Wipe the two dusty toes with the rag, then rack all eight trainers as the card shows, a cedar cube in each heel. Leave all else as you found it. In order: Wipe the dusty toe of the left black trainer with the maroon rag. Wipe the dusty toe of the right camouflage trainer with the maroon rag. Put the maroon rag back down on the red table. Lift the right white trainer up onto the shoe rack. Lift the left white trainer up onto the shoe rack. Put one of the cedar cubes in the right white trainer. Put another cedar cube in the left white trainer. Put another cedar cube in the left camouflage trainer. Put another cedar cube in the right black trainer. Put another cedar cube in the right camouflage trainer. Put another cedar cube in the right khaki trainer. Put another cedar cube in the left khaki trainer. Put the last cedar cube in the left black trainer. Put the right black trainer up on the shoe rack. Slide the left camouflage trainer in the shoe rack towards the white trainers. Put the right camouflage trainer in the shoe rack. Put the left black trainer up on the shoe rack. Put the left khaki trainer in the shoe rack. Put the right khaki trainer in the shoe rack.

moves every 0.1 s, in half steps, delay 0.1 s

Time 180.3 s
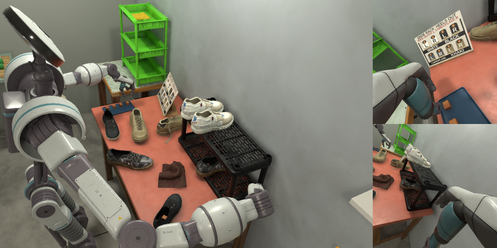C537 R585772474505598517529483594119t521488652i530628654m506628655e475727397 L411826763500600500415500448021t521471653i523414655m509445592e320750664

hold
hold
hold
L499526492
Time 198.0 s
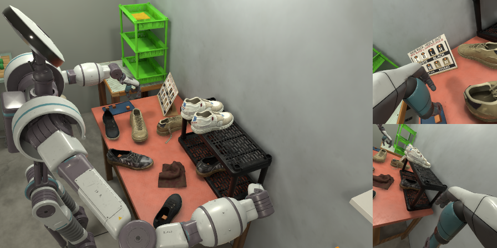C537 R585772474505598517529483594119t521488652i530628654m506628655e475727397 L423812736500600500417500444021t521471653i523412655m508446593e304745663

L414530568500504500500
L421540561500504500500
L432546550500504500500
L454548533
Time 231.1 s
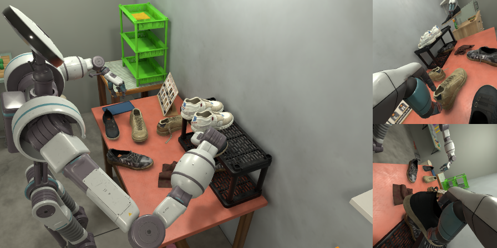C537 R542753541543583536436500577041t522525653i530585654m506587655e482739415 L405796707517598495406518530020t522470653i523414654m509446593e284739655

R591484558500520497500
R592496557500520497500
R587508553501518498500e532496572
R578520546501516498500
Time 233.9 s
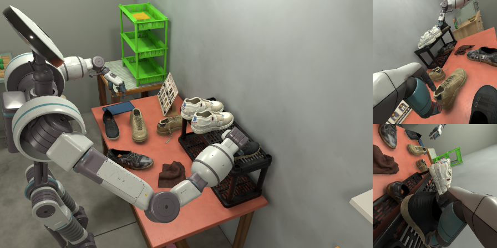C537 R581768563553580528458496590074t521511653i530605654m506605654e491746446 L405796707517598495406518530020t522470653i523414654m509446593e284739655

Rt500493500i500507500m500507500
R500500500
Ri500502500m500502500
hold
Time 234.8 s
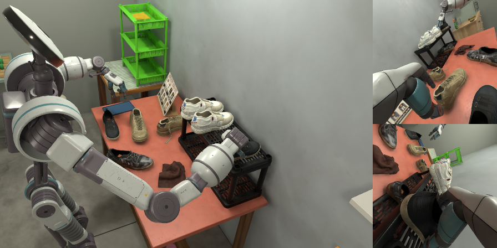C537 R581768563553580528458496590092t521502653i530614654m506614654e491746446 L405796707517598495406518530048t521486656i524394657m507440621e284739655

Li505488497m499454510
Lm500478501
hold
hold
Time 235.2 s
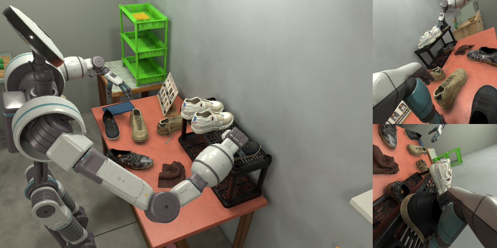C537 R581768563553580528458496590092t521502653i530614654m506614654e491746446 L405796707517598495406518530119t522513652i529371653m506373655e284739655

hold
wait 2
R489482495 L520502482503500500500t500496501i500503501m500501500
R475462487 L543506462506502499500t500493502i500507501m500504500
R462438477499502502500 L565508441510506500500i500507501m500505500e516502509
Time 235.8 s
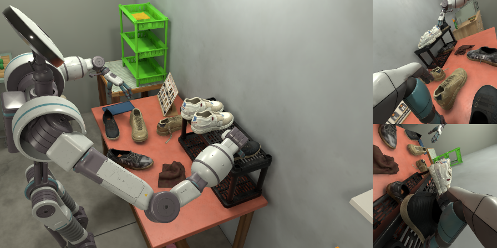C537 R580767562553580528457496590092t521502653i530614654m506614654e491746445 L407796707517598495406518530119t522513652i530371653m506370654e284740655

R452430468499504504500 L576508429513510499500m500505500e521500512
R445432453499514509500 L582506421514510498500t500497500m500501500e526506512
R442444436498522513500 L581508418512510497500t500494501i500503501m500501500e530514509
R444466420498528516500 L581510418514510495500t500501500i500500501
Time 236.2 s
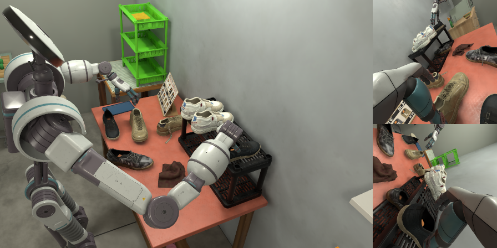C537 R571754556553581525462496592092t521502653i530614654m506614654e490742435 L421797693517599502408515536109t522506654i530378654m506375654e288740658

R448484411499532519500 L581508418514512495500t499502500i500499500m500502500
R452502409500534520500 L583504417516512495500m500502500
R458516411503532520500 L583506417516512495500i500500499
R465532415503532520500 L581508418516512495500
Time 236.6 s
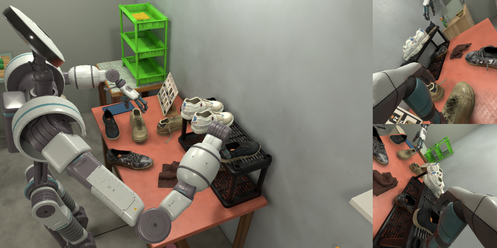C537 R559749538547587513484494598092t521502653i530614654m506614654e484738417 L438799677520597511412513545109t521507654i530378655m506377654e297745659

R470536419503534520500 L583506419515512493500
R472542423504534518500 L582506421515514493500e567560482
R473548424504532518500 L583508419515514493500
R475550425507532517500 L582508421517514493500
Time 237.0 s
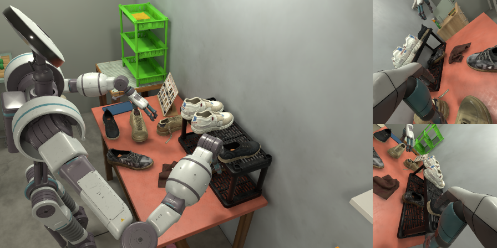C537 R552757521537593506509490599092t521502653i530614654m506614654e474736401 L455800660525595519416511554108t521507654i530378654m506377654e309755657

R478550425507534517500e448464428 L583506422519512491500
R478556425508534516500 L583508422516512492500
R477558426508534516500 L583508422514514491500
R477558426511532515500 L584506425514514491500e577546465
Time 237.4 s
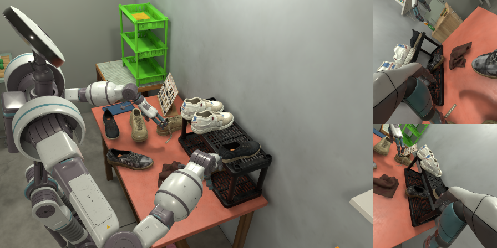C537 R547768506527596503533488594092t521502653i530614654m506614654e463729386 L472802644532591528422508562108t521507654i530378654m506377654e325767652

R478558425512532514500e460408436 L581508425516512492500e576544459
R476562421513532512500e476360441 L581510425514512491500e577540459
R475562415512532511500e491338454 L583510427515514489500e575534461
R473560418512530511500e497354473 L582512428514514491500
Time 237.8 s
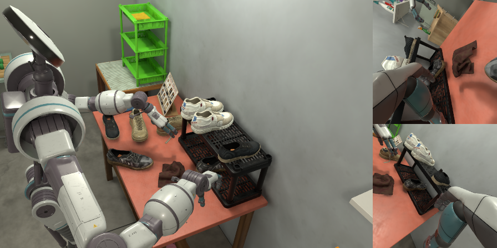C537 R542778493519598506553485584092t521502653i530614654m506614654e455711373 L487803631539586533428506569108t521507654i530378654m506377654e341775645

R474550427511526508500e501378488 L583510429513512489500
R476538441510518507500e501412496 L583512429513512489500
R480528453506512505500 L584514428513512489500
R488512472503508502500 L587512427513512489500
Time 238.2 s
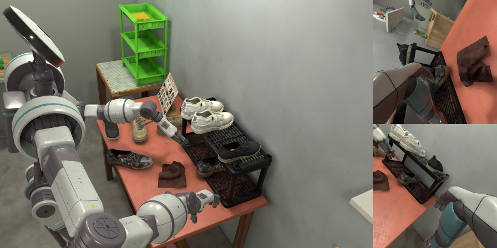C537 R536790476514598511570482570092t521502653i530614654m506614654e454685370 L507805615549579538436504577108t521507654i530378654m506377654e357781636

R494506488 L588518430511512488500
L588520433510512490500
R502500501 L590522437510510490500
L589526446508510489500e571506453
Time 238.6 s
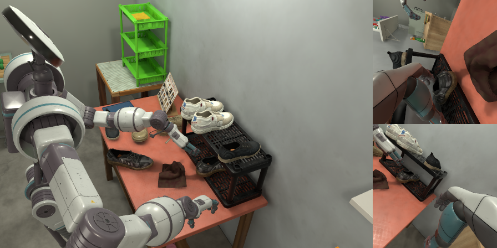C537 R534792473514598512572482567092t521502653i530614654m506614654e454682370 L525808600558571539443501582108t521507654i530378654m506377654e373783627

L582532455507508490500
L565530475505506494500
L547524492504506495500
L525518503
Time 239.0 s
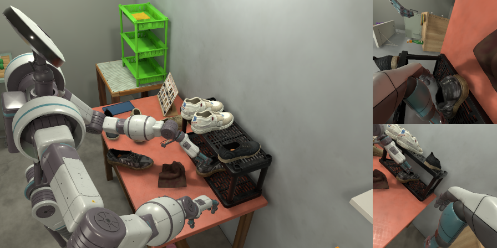C537 R535792473513598512572482567092t521502653i530614654m506614654e454681370 L543813591564565540447500585108t521507654i530378654m506377654e387783619

hold
hold
hold
L500502500
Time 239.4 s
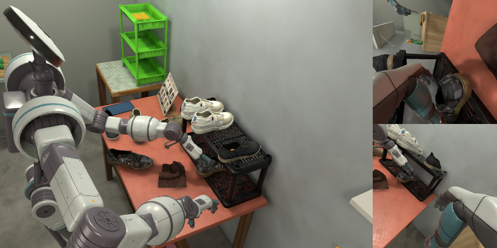C537 R535792473513598512572482567092t521502653i530614654m506614654e454681370 L546815591566564539449500586108t521507654i530378654m506377654e389782619

hold
L506506502
L518520503
L534534505501502498500
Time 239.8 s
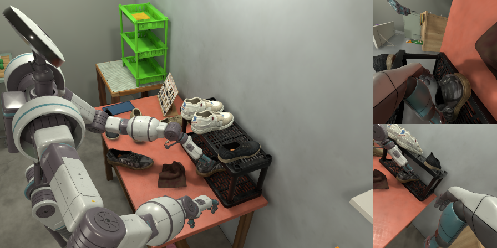C537 R535792473513598512572482567092t521502653i530614654m506614654e454681370 L547816591566565539449500586108t521507654i530378654m506377654e390782619

L545546506
L546546511500502500500
L541538515
L531528515t500499500i500504500m500503500
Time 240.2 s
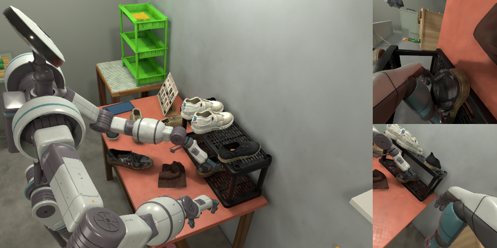C537 R535792473513598512572482567092t521502653i530614654m506614654e454681370 L555825593566564539450500586108t521507654i530378654m506377654e397779617

L522522514t500496500i500506500m500505500
L513516509i500506500m500505500
L506506505i500506500m500505500
L502502501t500497499i500506500m500505500
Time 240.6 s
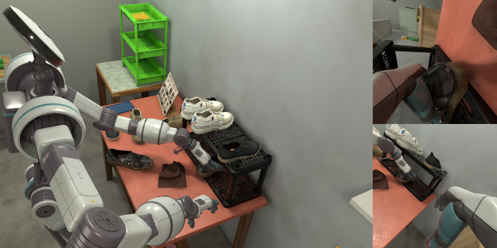C537 R535792473513598512572482567092t521502653i530614654m506614654e454681370 L560829595566564539450500586099t521503654i530384654m506382654e402776616

Li500506500m500505500
Lt500496500i500506500m500505500
Lt500494500i500506500m500505500
Lt500494500i500501500m500505500
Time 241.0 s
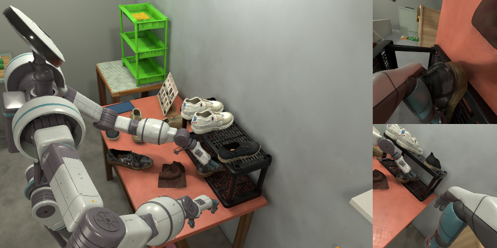C537 R535792473513598512572482567092t521502653i530614654m506614654e454681370 L560829595566564538450500587091t521500653i530390654m506387654e403776616

L500500500t500495500m500505500
Lt500495500m500505500
Lt500499500m500505500
Lm500505500
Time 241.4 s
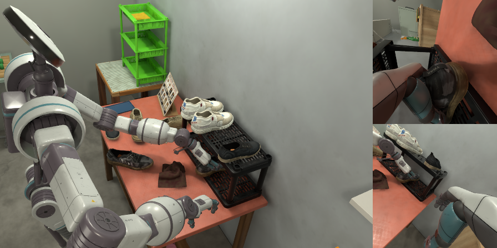C537 R535792473513598512572482567092t521502653i530614654m506614654e454681370 L560829595566564538450500586080t521494653i530391654m506394654e403776616

Lt500496500i500504500m500501500
Lt501482500i500512500m500504499
Lt502469498i500519500m500508499
Lt502465496i500522498m500511498
hold
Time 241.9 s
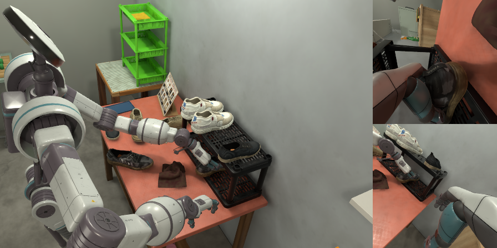C537 R535792473513598512572482567092t521502653i530614654m506614654e454681370 L560829595566564538450500587075t522490653i530394654m506395654e403776616

Lt501467495i500525497m500514498
hold
L497496498
L484480491
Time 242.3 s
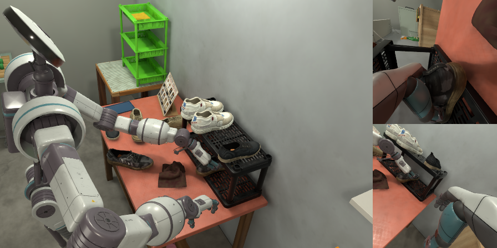C537 R535792473513598512572482567092t521502653i530614654m506614654e454681370 L560829595566564538450500586065t522485653i530398654m506400654e403776616

L465464490
L440456498t502468493i499524496m500514497
L418456515501502498500
L407458534500502497500t502469493i499524496m500514497e406516551
